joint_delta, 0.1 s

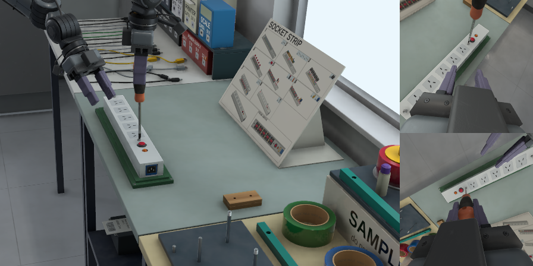R joints 67 35 -116 129 -67 -37 35, 202 -142 228, -4 4 -100, 58 81 1, 32. L joints -10 36 -56 106 -21 -23 3, 179 -8 132, 12 -70 -71, -99 -17 0, 46. Torso joints 697. Base. Camera -618 -1310 786, 59 67 -44, 77 -64 5

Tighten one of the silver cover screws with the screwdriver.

R526475475495501522237468 B500500500
